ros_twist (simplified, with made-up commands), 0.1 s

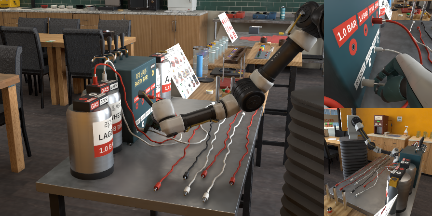R 435 -607 50, 35 -53 -77, -78 -62 8, 0, tips 9 43 123, 15 61 128, 6 45 63, -10 42 56, -22 42 51. Base. Camera 1082 824 630, -43 -85 -30, -89 45 0

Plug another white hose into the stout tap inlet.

twist: {linear: {x: 0.004, y: -0.001, z: 0.006}, angular: {x: 0.00, y: 0.00, z: 0.00}}
gripper: {position: 0.000}
thumb: {thumb_x: 0.000, thumb_y: 0.000, thumb_z: 0.000}
index: {index_x: 0.000, index_y: 0.000, index_z: 0.000}
middle: {middle_x: 0.000, middle_y: 0.000, middle_z: 0.000}
ring: {ring_x: 0.000, ring_y: 0.000, ring_z: 0.000}
little: {little_x: 0.000, little_y: 0.000, little_z: 0.000}
cmd_vel: {linear: {x: 0.000, y: 0.000}, angular: {z: 0.00}}
